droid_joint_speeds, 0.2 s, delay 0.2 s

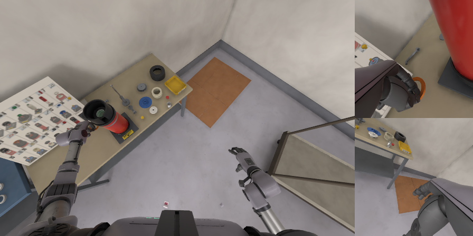R joints -53 35 131 7 -38 22, 230 -340 173, 0 0 -100, 99 15 0, 96, tips 15 -12 123, 26 105 124, 5 106 125, -16 106 122, -40 102 103. L joints 1 40 63 45 -34 -4, 425 625 79, 0 1 -100, -97 -26 0, 0, tips 15 -43 123, 21 -54 125, 5 -54 126, -12 -42 58, -28 -39 53. Torso joints 558. Base. Camera 214 1 924, 35 1 -94, 2 -100 0

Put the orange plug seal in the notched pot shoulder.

[-0.01, 0.02, 0.00, -0.01, 0.01, 0.03, 0.00, 0.000, 0.000, 0.000, 0.000, 0.000, 0.000, 0.000, 0.000, 0.000, 0.000, 0.000, 0.000, 0.000, 0.000, 0.000, -0.22, 0.40, 0.73, -0.20, -0.43, 0.89, 1.00, 0.000, -0.005, -0.005, 0.000, 0.000, 0.000, 0.000, 0.005, -0.006, 0.000, -0.005, -0.005, 0.000, -0.005, -0.006, 0.000, 0.000, 0.000, 0.00]
